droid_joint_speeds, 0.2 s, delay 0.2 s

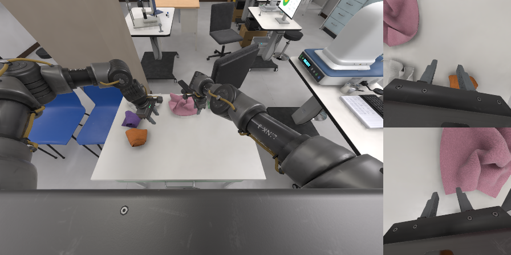R joints 76 -18 -146 15 -46 41 40, 670 -36 839, 7 9 -99, 93 34 10, 42. L joints 86 34 -102 98 -65 -3 52, 536 199 930, 6 -19 -98, -98 19 -10, 47. Torso joints 811. Base. Camera 119 0 1492, 53 0 -85, 0 -100 0

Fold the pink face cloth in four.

[0.14, 0.03, 0.52, 0.02, -0.47, -0.28, -0.46, 0.62, 0.02, -0.01, 0.00, 0.00, -0.01, 0.01, 0.01, 0.57, -0.071, 0.000, 0.000, 0.00]
